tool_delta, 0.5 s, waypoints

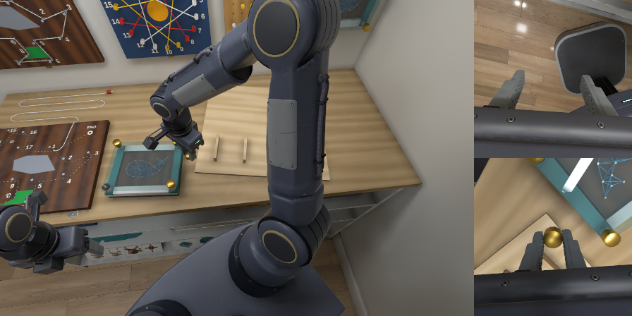R -146 588 380, 0 100 0, -79 0 61, 24. L -361 568 88, 0 100 0, 96 0 27, 72. Base. Head -36 58. Camera 689, 0 85 53, 100 0 0

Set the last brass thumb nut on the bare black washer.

R614569500499500414492 L500500500 B500500500 E500500
